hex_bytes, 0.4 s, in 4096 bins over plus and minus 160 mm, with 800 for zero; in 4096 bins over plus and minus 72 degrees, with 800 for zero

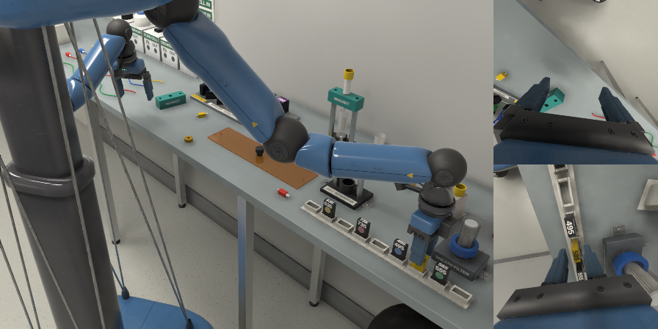R 381 764 786, 0 100 0, 72 0 69, 32. L -362 738 1492, 7 99 13, -97 4 26, 94. Base. Camera 824, 0 56 83, 100 0 0

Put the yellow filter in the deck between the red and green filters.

802801865800800800FFF800800800800800800000800800800
